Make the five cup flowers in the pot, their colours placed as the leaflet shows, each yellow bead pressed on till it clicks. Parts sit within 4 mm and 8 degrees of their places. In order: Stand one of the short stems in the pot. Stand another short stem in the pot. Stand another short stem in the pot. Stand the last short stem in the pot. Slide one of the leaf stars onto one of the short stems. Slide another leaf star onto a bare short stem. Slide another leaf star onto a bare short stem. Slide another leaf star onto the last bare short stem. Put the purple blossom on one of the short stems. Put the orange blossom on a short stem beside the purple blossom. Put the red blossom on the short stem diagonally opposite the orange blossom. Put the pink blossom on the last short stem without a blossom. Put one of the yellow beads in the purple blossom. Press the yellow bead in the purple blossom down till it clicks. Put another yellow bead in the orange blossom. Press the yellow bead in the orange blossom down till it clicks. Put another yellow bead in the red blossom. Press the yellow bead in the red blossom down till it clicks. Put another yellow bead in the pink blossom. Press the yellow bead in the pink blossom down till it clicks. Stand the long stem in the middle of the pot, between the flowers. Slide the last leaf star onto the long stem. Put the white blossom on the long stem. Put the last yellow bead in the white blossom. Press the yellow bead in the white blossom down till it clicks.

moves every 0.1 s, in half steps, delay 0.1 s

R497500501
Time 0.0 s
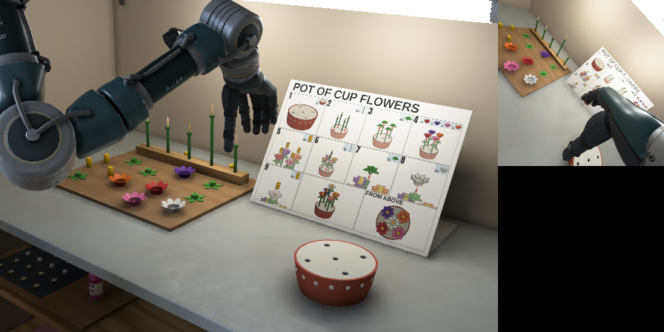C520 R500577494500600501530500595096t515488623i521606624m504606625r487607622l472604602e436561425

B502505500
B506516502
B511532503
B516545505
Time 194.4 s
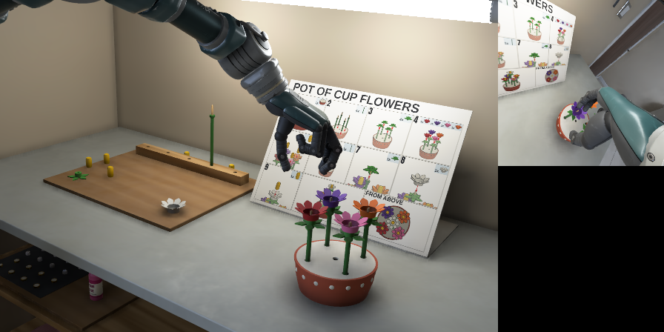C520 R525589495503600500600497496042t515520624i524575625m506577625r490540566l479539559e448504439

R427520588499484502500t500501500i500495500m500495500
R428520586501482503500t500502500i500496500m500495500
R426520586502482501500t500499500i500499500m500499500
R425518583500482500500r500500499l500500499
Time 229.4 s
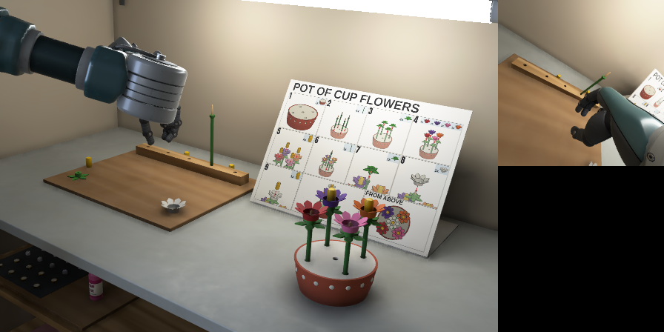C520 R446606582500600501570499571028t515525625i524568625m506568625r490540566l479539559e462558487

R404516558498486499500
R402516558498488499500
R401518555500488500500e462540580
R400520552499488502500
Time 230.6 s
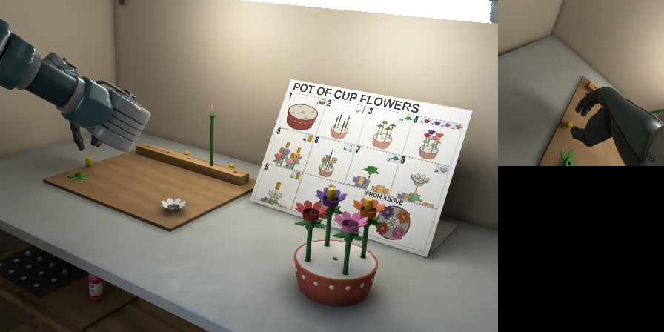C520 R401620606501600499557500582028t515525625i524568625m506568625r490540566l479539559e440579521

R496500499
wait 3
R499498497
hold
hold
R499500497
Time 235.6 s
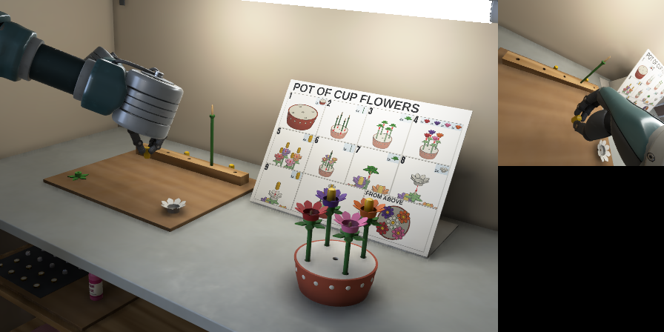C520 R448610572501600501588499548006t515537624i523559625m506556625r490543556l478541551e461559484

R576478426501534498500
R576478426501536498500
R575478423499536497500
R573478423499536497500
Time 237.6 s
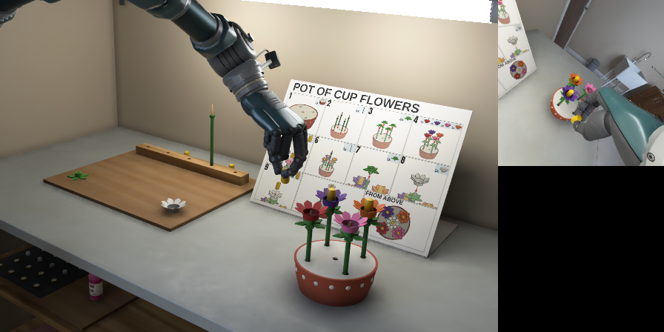C520 R522589486505600499577496437006t515537624i523559625m506556625r490543556l478541551e451501447

R540498421500516500500
R530506436500512500500
R516514461
R505516481499504497500
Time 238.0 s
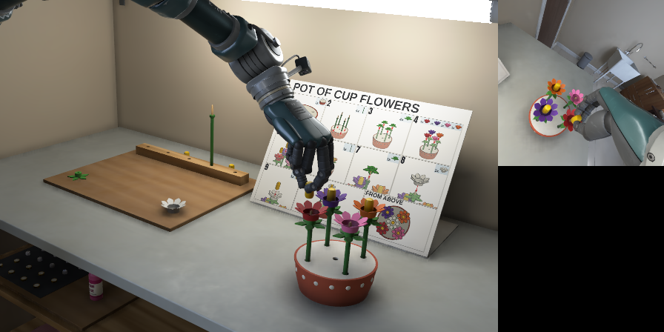C520 R529590473504600499572496430006t515537624i523559625m506556625r490543556l478541551e451501445

hold
R498504499
R497500501
hold
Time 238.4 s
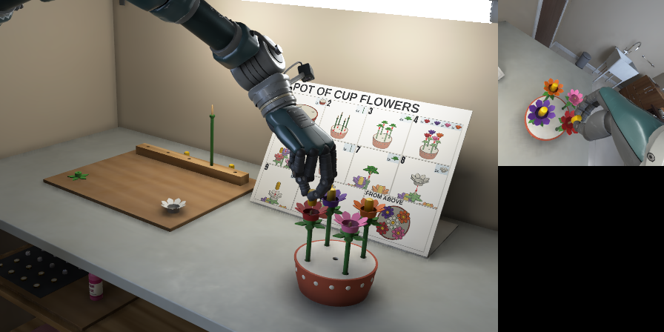C520 R530592471505600499571496430006t515537624i523559625m506556625r490543556l478541551e451501446

hold
R497502501
R497504503
R497508503t501512496i499491497m500497499
R497508501
R498510499
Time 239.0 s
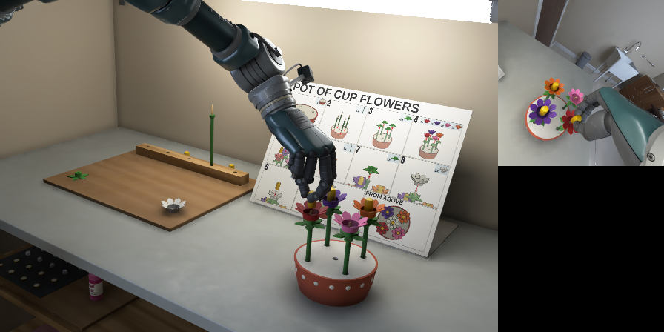C520 R530593472505600499571496430006t515537624i524559625m506556625r490543556l478541551e452502446

R498508499
R496508500
R496508500
R496508500
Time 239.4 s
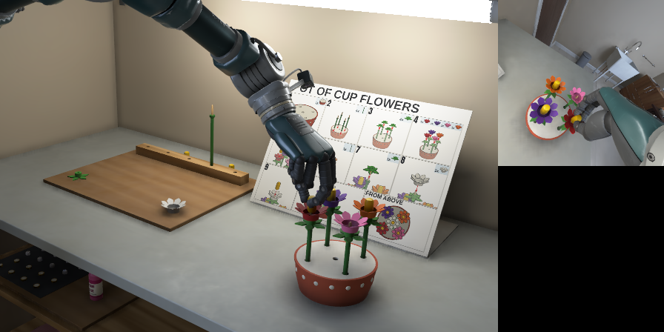C520 R530595472505600499571495430006t515537624i524559625m506556625r490543556l478541551e452503446

R498506499t501509497i498493498m500497499
R498504499t500503499i499498499m500499499
Rt500499500i500501500m500501500
Rt500499500i500501500
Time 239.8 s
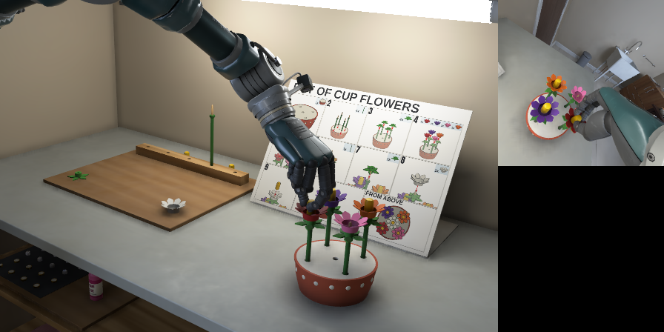C520 R530597472505600499571495430006t515537624i524559625m506556625r490543556l478541551e452503447

Rt500498500i500502500m500502500
Rt500498500i500502500m500503500
Rt500495500i500505500m500507500r500499501l500499501
Rr500497503l501498503
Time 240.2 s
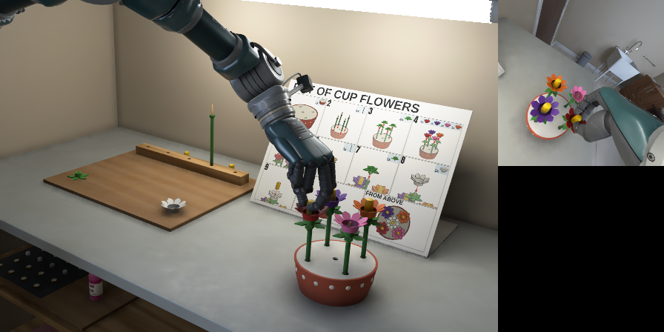C520 R530597472505600499571495430012t514534624i524562625m506559625r490543556l478541551e452504447

Ri500502500r500498506l500498505
Rt501498500i500499500r500499504
Rr500500503
Rr500500502l500501503
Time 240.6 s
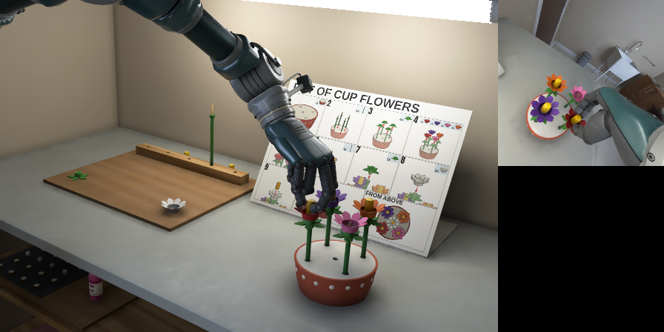C520 R530597472505600499571495430019t515530624i524565625m506564625r490540561l478539555e452504447

Ri499500500
Rr500500502l501500502
Rr500500502l501500501
Rr500500502
R497494501r500500502l500500501
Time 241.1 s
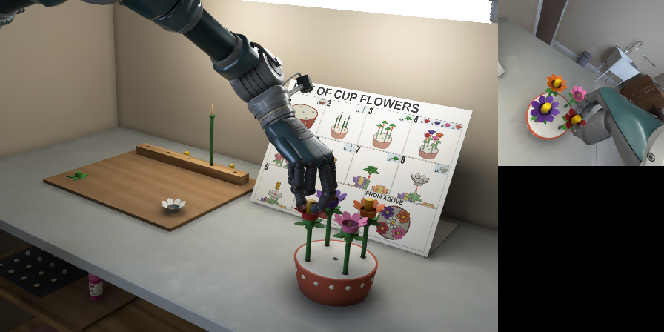C520 R530597472505600499571495430020t515530624i523564625m506564625r490540564l479540558e452503447

R497490501
R498488499
R498488499
R498488499
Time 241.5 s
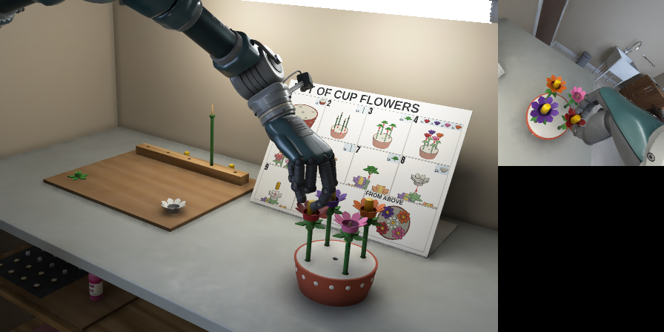C520 R530595472505600499571495430020t515530624i523564625m506564625r490540566l478540559e452503446

R497488501t500502500i500498500m500498500
R497488501t500504500i500496500m500496500
R499490502
R500492500t500504500i500496500m500496500
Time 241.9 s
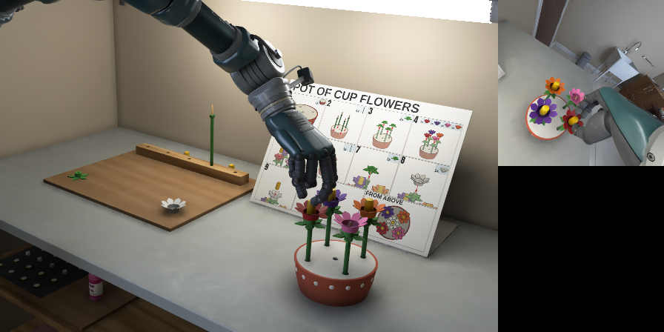C520 R530593472505600499571495430017t515531624i523563625m506563625r490540566l478540559e452502446

R498498499t500503500i500496500m500496500
R496504499t500503500i500496500m500496500
R496508500t500503500i500495500m500496500
R497510501t499503500i500495500m500496500
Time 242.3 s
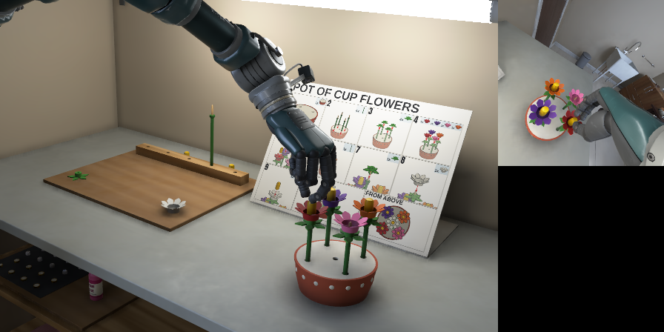C520 R530593472505600499571495430007t516536624i523557625m506557625r490540566l478540559e452502446

R497510501t499504500i500495500m500496500
R498510499i500495500m500495500
R497514501t500502499i500499499m500499499
R497518501t501506497i499498498m500498498r500500498l501500499
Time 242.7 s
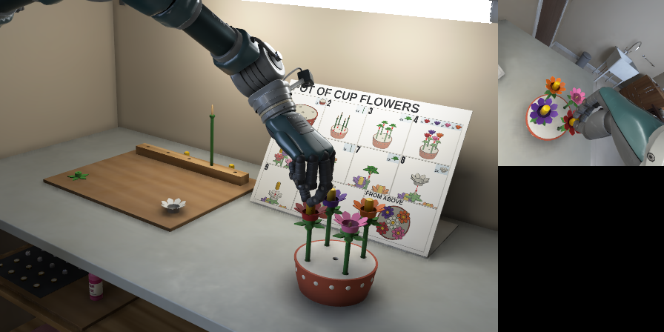C520 R530594472506600499571495429001t515538625i524553626m506554626r490540566l478540559e452503447

R497522501t501507497r500500497l500500498
R496524500t501506498
R495526502t501505499i499496499m500497499r500500497l500500498
R495526502
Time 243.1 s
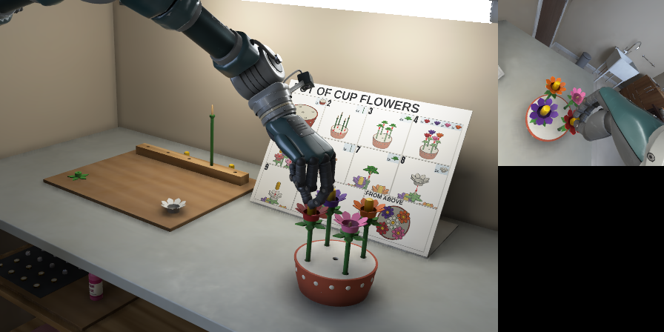C520 R530595472507600499571495429001t515539623i524554625m506555625r490540563l478540557e453504447

R500500500500500500500i499496499r500501498l501500498
hold
R499504502
hold
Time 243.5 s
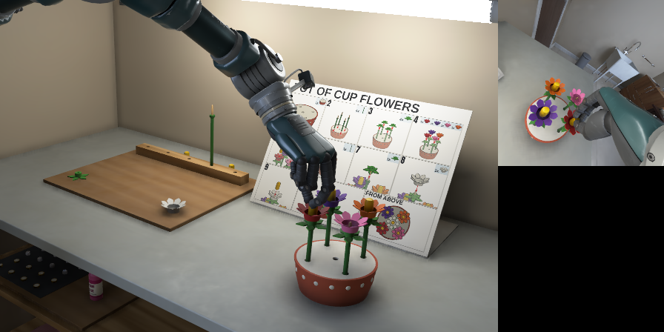C520 R531595471507600499571494429001t515539624i524554625m506555625r491541561l479540555e452503447

hold
Ri499497499
R496504500
R496496500
R496486500
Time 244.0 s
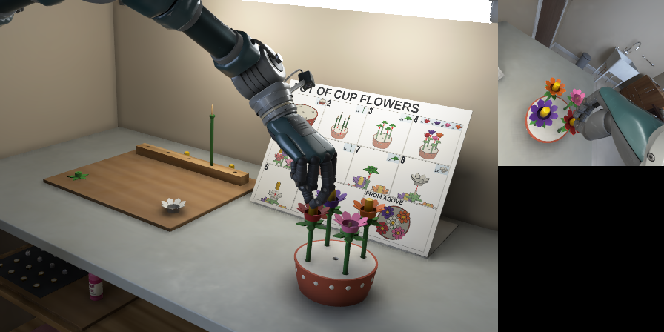C520 R531595471507600499571494429001t515539624i524554625m506555625r491541561l479540555e452503447

R496474500
R496464500i500498499
R497466501t500504499i500497499m500498499l500501499
R497476501t499497502i501500501m500500501r499499505l500499504
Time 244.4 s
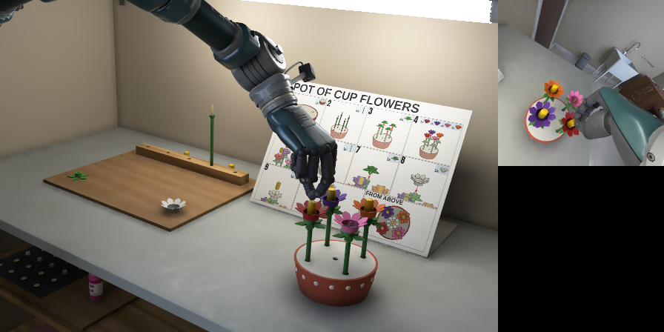C520 R531591472507600499571495429000t516542623i523552625m506552624r491541561l479540555e451501446

Rt499500501i500499501m500498501
Rt500501501l500499504
Rt500502499i499498499m500499500
Rt500500499i500502500
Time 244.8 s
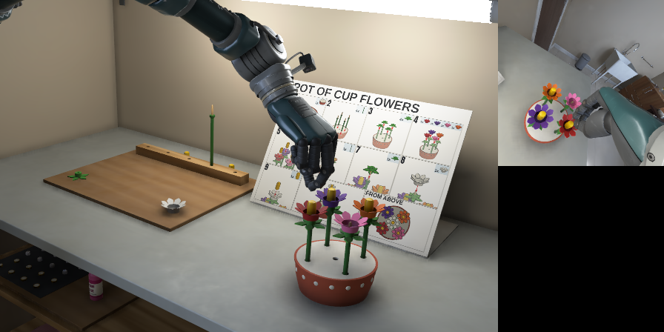C520 R531588472507600499571495429000t515541624i524551626m506551625r490540566l479539559e450500445

Rt500487502i501515503m499493490
Rt500474504i498535504m499487473
Rt500456501i495542501m500491458
Rt501464498i493537496m501500461
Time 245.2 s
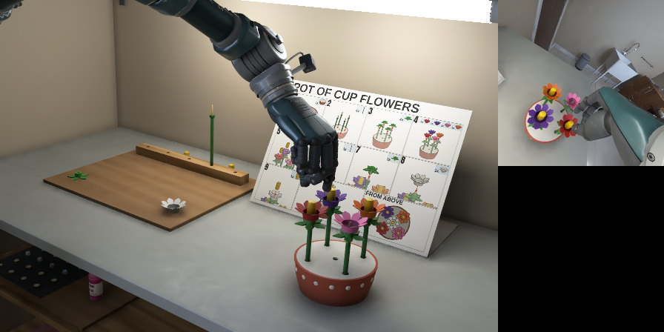C520 R531588472507600499571495429029t515517628i522582629m505539599r490540566l479539559e450500445

Rt500471495i495524495
Ri495512496
Ri497505498m500501497
hold
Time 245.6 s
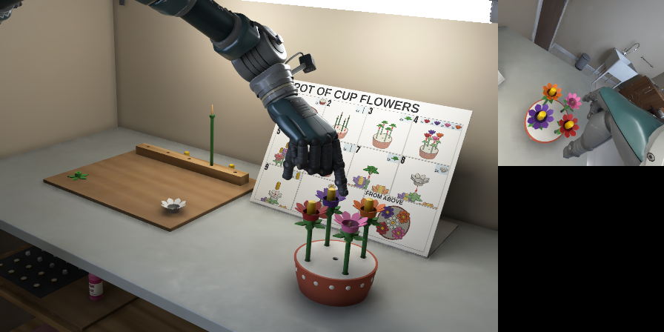C520 R531588472507600499571495429070t515489623i516603625m506543575r490540566l479539559e450500445

hold
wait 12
R486488503t500508502i500497501
R471478509t500513501i500492501
R442478519t500516501i500488501
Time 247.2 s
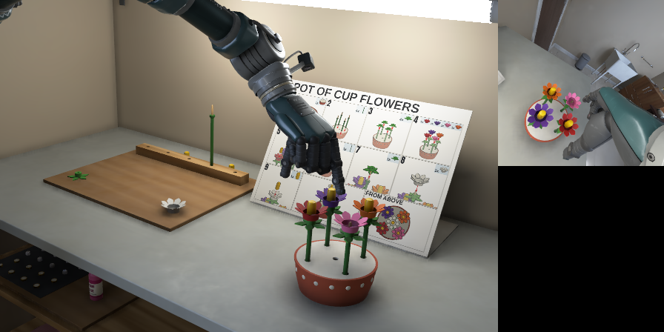C520 R528586472507600499571495429063t515494624i515600626m506544574r490540566l479539559e449498444

R416488531501498498500t500512500i500490500
R399500542503496499500t500511500
R395506548t500513500i500494499
R397512554504498500500t500513500i500490500
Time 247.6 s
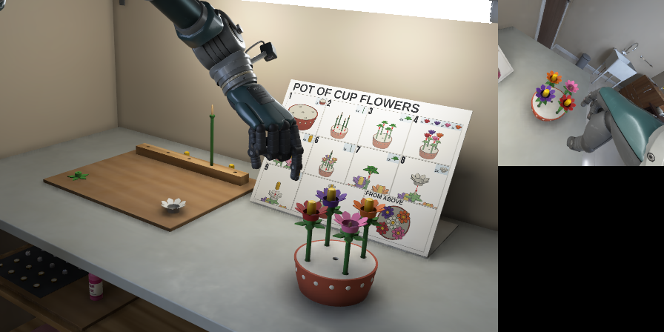C520 R509585480508600500572495431041t515510624i515589626m506544574r490540566l479539559e444492442

R401516559504498500500t500511500i500489500
R405518567503496499500t500509500i500489500
R407520572502496501500t500508500i500488500
R412522576504496500500t500507500i500488500
